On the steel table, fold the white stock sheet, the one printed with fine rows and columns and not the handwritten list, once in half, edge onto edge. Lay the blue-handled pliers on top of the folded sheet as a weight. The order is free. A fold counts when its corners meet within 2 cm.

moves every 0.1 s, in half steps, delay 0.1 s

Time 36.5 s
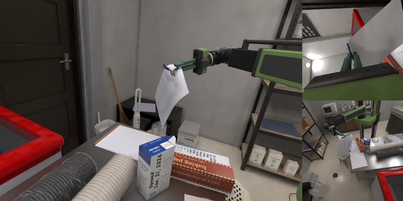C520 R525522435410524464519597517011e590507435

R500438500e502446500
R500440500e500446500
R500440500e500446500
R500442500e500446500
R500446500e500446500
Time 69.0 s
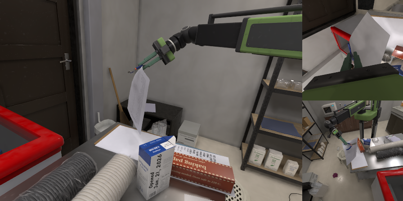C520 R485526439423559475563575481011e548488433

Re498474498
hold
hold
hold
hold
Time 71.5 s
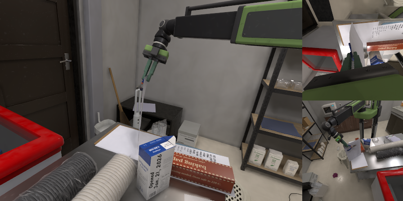C520 R493541437470588462594520472011e526482441

hold
hold
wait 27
R500502500
R500510500e502512502
R500524500e502526502
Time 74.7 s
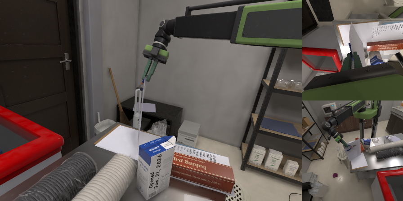C520 R493541437470587462594520472011e526482441

R500538500e502540500
R500552500e500548496
R500564500e496552494
R500566500e496554494
R500564500e498554496
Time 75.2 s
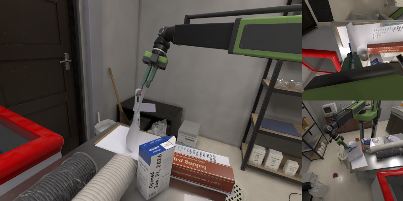C520 R493549437470588463594520472011e526491441

R500564500e500554498
R500562500e500554500
R500562500e500554498
R500560500e502554500
R500560500e502554500
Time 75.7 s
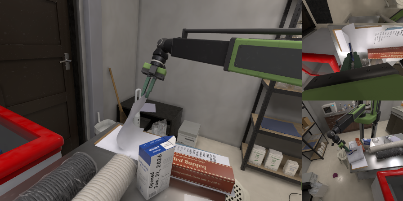C520 R493562437471588463594520472011e526503440

R500560500e502554500
R500560500e500554500
R500562500e500554500
R500560500e502554500
R500552500e504554504
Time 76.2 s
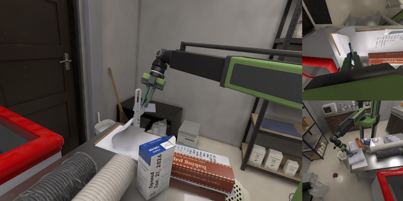C520 R493575437470588463594520472011e526516440

R500540500e506546506
R502524500e504528504
hold
hold
hold
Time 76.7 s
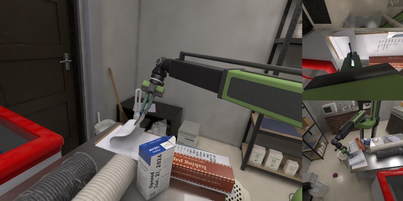C520 R493583437469587462594521472011e526524441

hold
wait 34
R498494502504500514500
R496486502511500528500
R494478502515498538500
R494472502515498540500
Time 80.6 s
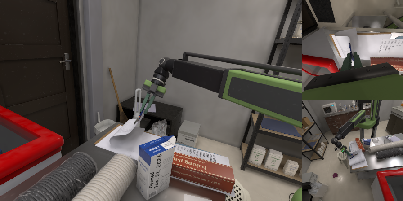C520 R492581437461585465591531473011e530524440

R494468502515498538500
R496462502515500538500
R496456500515500540500
R496452502513500538500
R496458502511498532500
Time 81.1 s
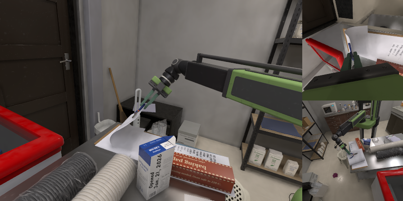C520 R491573437437574475578559479011e543524433

R496466500509498526500
R498478500506500516500
hold
hold
hold
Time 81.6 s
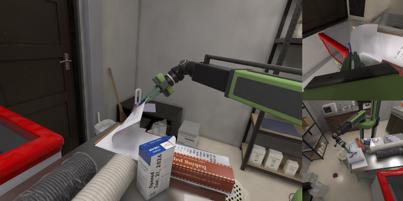C520 R491568438427565478568571483011e550524430

hold
hold
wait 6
R500502500
R500514500e500514502
R500532500e500532502
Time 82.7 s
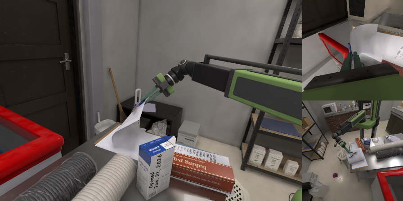C520 R491568438427565478569571483011e550524430

R500550500e498546502
R500564502e496554500
R500566500e494554500
R500564500e496554500
R500560500e498554500
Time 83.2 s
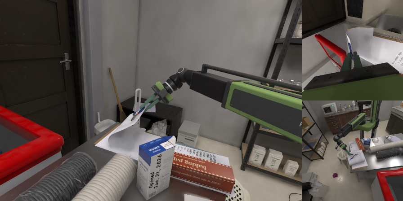C520 R491580438428566478570570483011e550534430

R502558500e500554502
R502550500e504554502
R500536500e506544504
R500518500
hold
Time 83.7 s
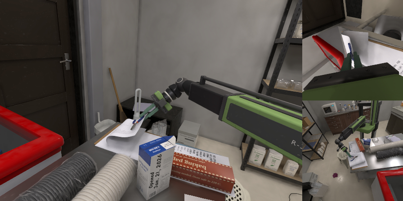C520 R491590438427565478569571483011e550546430

hold
hold
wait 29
R498484502506498510500
R496468504513496522500
R494456504517494528500
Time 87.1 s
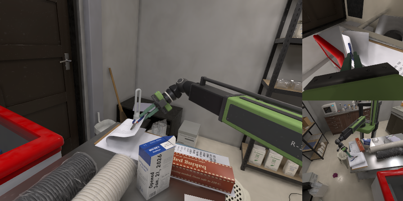C520 R490589438425563479566573485011e551547430

R494450504517494530500
R492448504517494532500
R494444504517494532500
R494442504519494532500
R494444504517496532500
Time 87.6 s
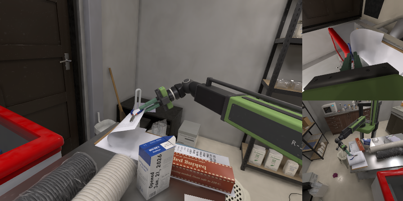C520 R489578439413547482548588499011e557547428

R496450502515496526500
R498460502510498520500
R498476502506498512500
hold
hold
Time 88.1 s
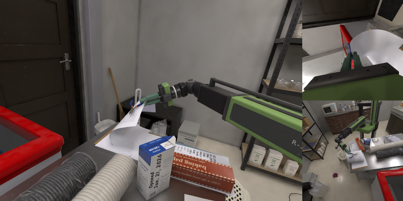C520 R488570439407534484533594508011e560547427

hold
hold
hold
hold
R500498500
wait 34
R500506500e500508500
R500520500e500520500
R500536500e500536500
